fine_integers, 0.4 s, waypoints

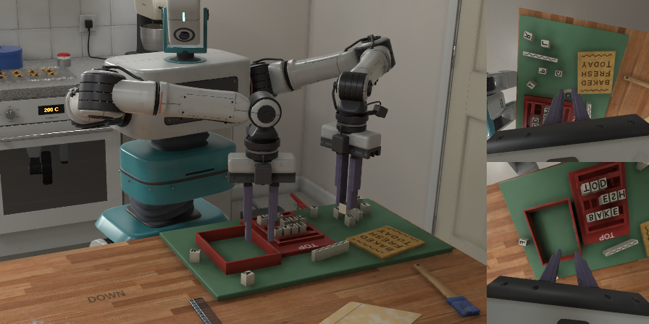R 481 -80 76, -1 1 -100, 55 84 1, 33. L 468 171 90, 0 1 -100, 99 13 0, 19. Base. Camera 1555 -922 677, -76 57 -31, 59 81 2
48053,-7981,7570,-8946,-30034,-118,3337,46849,17055,8994,-20670,-23616,-115,1936,0,0,0

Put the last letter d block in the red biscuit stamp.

53449,-14674,7382,-339,-31445,-22,3336,43979,10147,8816,-23862,-20421,-74,1759,-4,1,2
